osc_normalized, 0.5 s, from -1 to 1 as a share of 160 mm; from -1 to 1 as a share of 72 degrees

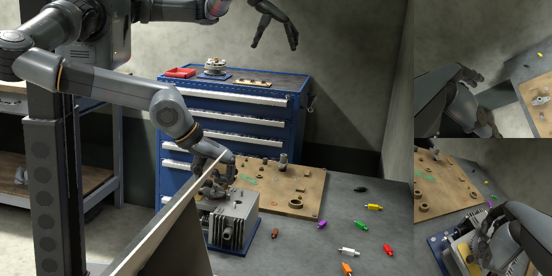R 476 -482 92, 5 4 -100, 96 26 5, 3, tips 17 32 107, 25 60 109, 6 44 74, -13 40 66. L 606 -12 363, 0 0 -100, -100 0 0, 96, tips 17 13 122, 29 -106 123, 6 -107 125, -18 -107 121. Base. Camera 523 -1417 522, -7 95 -32, 99 9 4

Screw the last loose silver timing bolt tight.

[0.008, 0.002, -0.018, -0.004, -0.002, 0.304, 1.00, 0.005, 0.015, 0.000, -0.001, -0.029, -0.007, 0.000, 0.000, 0.000, 0.000, 0.000, 0.000, 0.000, 0.000, 0.000, 0.000, 0.000, 0.000, -1.00, 0.000, 0.000, 0.000, 0.000, 0.000, 0.000, 0.000, 0.000, 0.000, 0.000, 0.000, 0.000, 0.000, 0.000, 0.000]
